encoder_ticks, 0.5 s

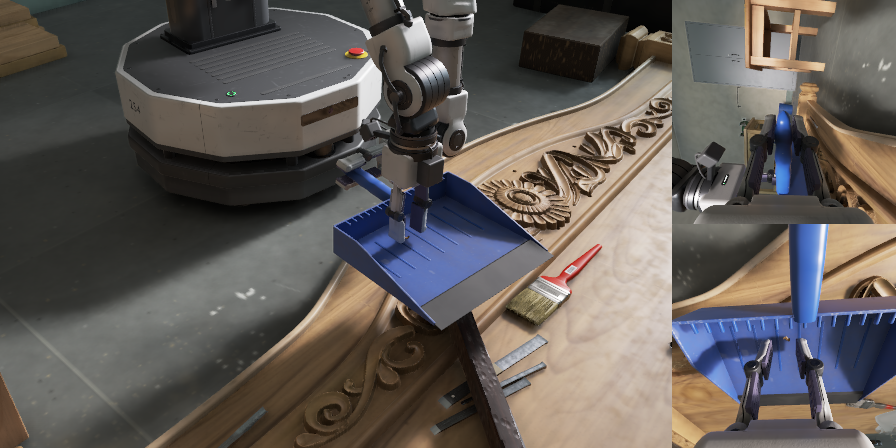R joints 106 -13 72 4 -32 10, 633 -138 200, 3 -2 -100, 1 100 -2, 30. L joints 83 -19 76 108 -86 -81, 483 -129 218, -1 -100 2, -5 -2 -100, 21. Torso joints 82. Camera 1189 -720 777, -63 51 -58, 63 78 -1
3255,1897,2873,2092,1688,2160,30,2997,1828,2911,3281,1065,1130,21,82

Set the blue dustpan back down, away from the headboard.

3356,1877,2978,2155,1706,2112,44,2998,1828,2912,3281,1066,1121,0,82
